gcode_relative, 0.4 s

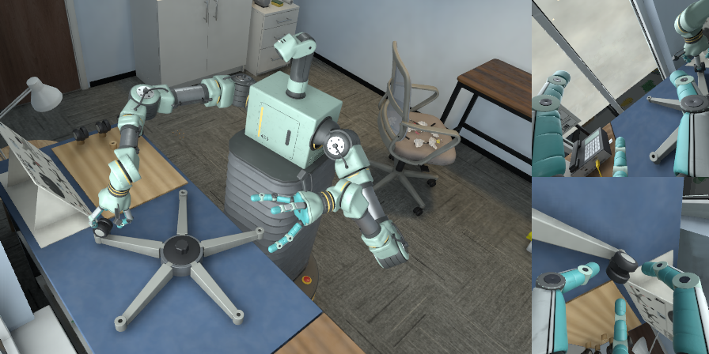R 640 -230 123, 15 -30 -94, 43 -84 34, 68, tips 0 -42 146, 36 21 147, -37 21 146. L 477 250 366, 88 -47 -8, -47 -88 -4, 142, tips 0 82 147, 71 -41 147, -71 -41 147. Base. Camera 1128 633 1172, -64 -40 -66, -62 78 12

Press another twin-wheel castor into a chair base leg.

T1 G91 G1 X-8.2 Y-17.2 Z1.0 A1.0 B-1.1 C-1.3 S67.9
